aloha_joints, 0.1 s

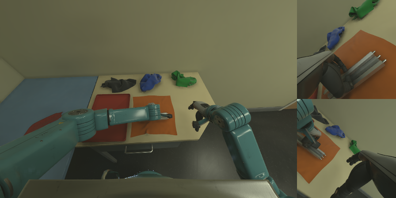R joints 3 22 -12 138 9 -95 24, 382 -223 953, 0 0 -100, 100 0 0, 96, tips 15 -12 123, 21 106 124, 4 106 125. L joints 55 4 -90 73 17 -75 91, 476 -23 811, -4 -1 -100, -99 -13 4, 3, tips 17 -33 107, 18 -57 107, 7 -45 62. Torso joints 378. Base. Head 0 52. Camera 121 0 1428, 62 0 -78, 0 -100 0
[0.967, 0.064, -1.573, 1.282, 0.300, -1.304, 1.586, 0.03, 0.017, -0.033, 0.107, 0.018, -0.057, 0.107, 0.007, -0.045, 0.062, 0.056, 0.383, -0.210, 2.401, 0.160, -1.661, 0.419, 1.00, 0.015, -0.012, 0.123, 0.021, 0.106, 0.124, 0.004, 0.106, 0.125, 0.378, 0.000, 0.000, 0.000, 0.001, 0.900]

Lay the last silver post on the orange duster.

[0.966, 0.065, -1.574, 1.286, 0.299, -1.307, 1.587, 0.00, 0.017, -0.035, 0.106, 0.018, -0.055, 0.106, 0.007, -0.045, 0.062, 0.056, 0.383, -0.210, 2.401, 0.160, -1.661, 0.419, 1.00, 0.015, -0.012, 0.123, 0.021, 0.106, 0.124, 0.004, 0.106, 0.125, 0.378, 0.000, 0.000, 0.000, 0.001, 0.899]
